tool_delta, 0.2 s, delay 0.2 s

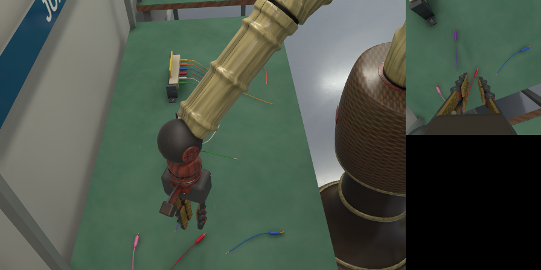R -75 788 470, 0 100 1, 93 0 -37, 24. Base. Camera 879, -5 73 68, 100 7 0

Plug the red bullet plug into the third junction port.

R485504532500499545500 B500500500
